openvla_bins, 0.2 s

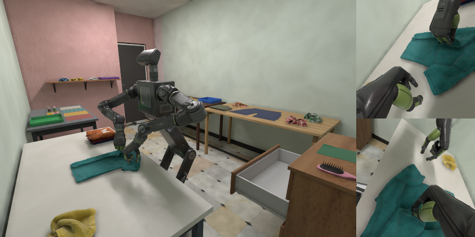R -377 230 1201, -3 90 43, 25 42 -87, 0, tips 14 43 124, 16 52 126, 7 45 63, -10 41 57, -22 41 51. L -262 248 1007, 10 94 31, 99 -12 3, 13, tips 15 -27 124, 15 -66 126, 6 -44 75, -10 -40 66, -21 -39 60. Base. Camera 1370, -2 -96 -27

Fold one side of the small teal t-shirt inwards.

131 138 120 150 131 134 0 128 128 128 128 128 128 128 128 128 128 129 127 128 128 128 128 128 128 128 128 128 34 128 128 128 128 128 128 128 128 128 128 128 128 128 128 128 128 128 128
